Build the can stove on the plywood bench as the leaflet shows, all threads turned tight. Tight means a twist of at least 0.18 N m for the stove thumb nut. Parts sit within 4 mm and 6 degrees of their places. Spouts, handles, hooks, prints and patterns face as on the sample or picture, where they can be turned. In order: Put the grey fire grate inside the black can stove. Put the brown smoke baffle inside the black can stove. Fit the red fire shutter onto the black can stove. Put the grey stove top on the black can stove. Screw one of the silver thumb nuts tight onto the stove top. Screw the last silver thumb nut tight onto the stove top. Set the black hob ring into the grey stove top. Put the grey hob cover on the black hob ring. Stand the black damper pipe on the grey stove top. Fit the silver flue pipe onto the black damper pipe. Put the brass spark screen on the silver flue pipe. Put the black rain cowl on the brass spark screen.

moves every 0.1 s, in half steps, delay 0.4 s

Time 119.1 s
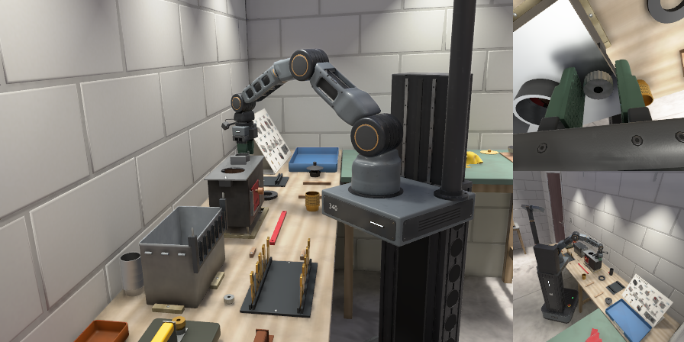C515 R485597665499600501547499588034e539514608

R500500500500394500500
R500500500500394500500
R500500500500394500500
R500500500500396500500
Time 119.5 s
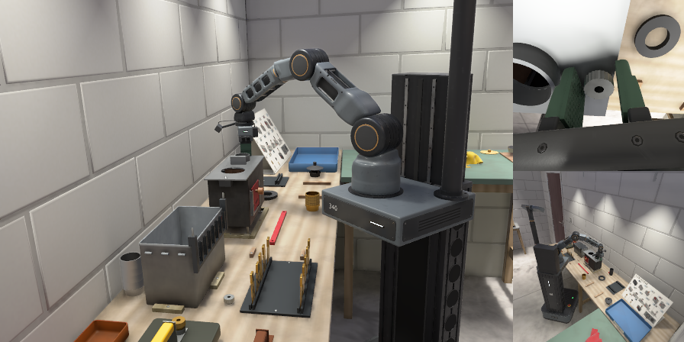C515 R485597665499600501483499599034e539514608

R500500500500396500500
R500500500500396500500
R500500500500394500500
R500500500500394500500
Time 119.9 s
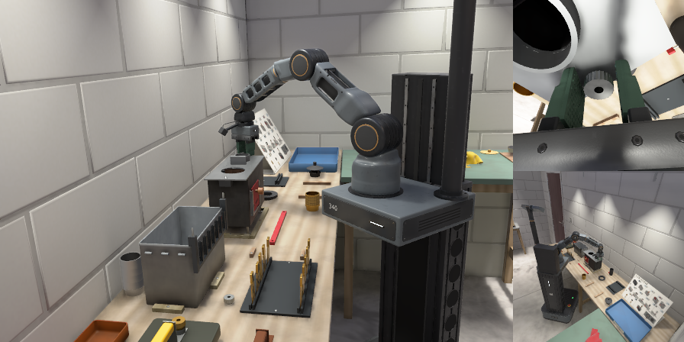C515 R485597665499600501418499558034e539514608

R500500500500396500500
R500500500500396500500
R500500500500394500500
R501500498500394500500
